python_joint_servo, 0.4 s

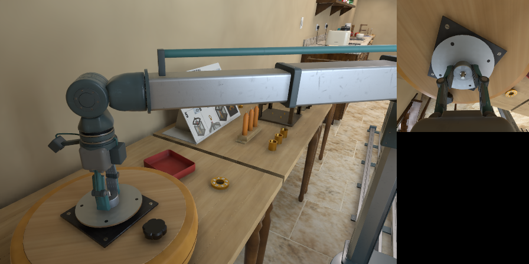R joints 45 90 252 256 0 -90 -162, 738 -681 912, 0 0 -100, -89 -46 0, 39. Torso joints 651. Base. Camera 1007 -271 1270, -76 -50 -41, -55 83 0
arm.servo_j([0.781, 1.569, 0.252, 0.256, 0.004, -1.571, -2.828])
arm.gripper.move(0.039)
torso.move(0.651)
base.move(0.000, 0.000, 0.000)

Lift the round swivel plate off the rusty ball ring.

arm.servo_j([0.785, 1.618, 0.251, 0.254, 0.004, -1.619, -2.832])
arm.gripper.move(0.026)
